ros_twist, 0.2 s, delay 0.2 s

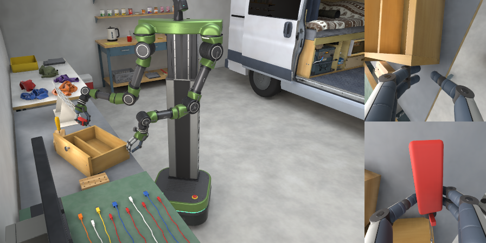R 148 -730 85, 4 4 -100, -84 54 -2, 34, tips 0 -21 141, 12 30 148, -12 30 148. L 447 -242 73, 33 -53 -78, -68 44 -59, 20, tips 0 19 146, 12 -18 147, -12 -18 147. Base. Camera 1976 387 1045, -89 -17 -43, -18 98 -1

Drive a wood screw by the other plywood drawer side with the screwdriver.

right_twist: {linear: {x: 0.010, y: 0.015, z: 0.001}, angular: {x: 0.00, y: 0.00, z: 0.00}}
right_gripper: {position: 0.019}
right_thumb: {thumb_x: 0.000, thumb_y: 0.000, thumb_z: 0.000}
right_index: {index_x: 0.000, index_y: 0.000, index_z: 0.000}
right_middle: {middle_x: 0.000, middle_y: 0.000, middle_z: 0.000}
left_twist: {linear: {x: -0.007, y: -0.013, z: 0.000}, angular: {x: 0.00, y: 0.00, z: 0.00}}
left_gripper: {position: 0.020}
left_thumb: {thumb_x: 0.000, thumb_y: 0.000, thumb_z: 0.000}
left_index: {index_x: 0.000, index_y: 0.000, index_z: 0.000}
left_middle: {middle_x: 0.000, middle_y: 0.000, middle_z: 0.000}
cmd_vel: {linear: {x: 0.000, y: 0.000}, angular: {z: 0.00}}
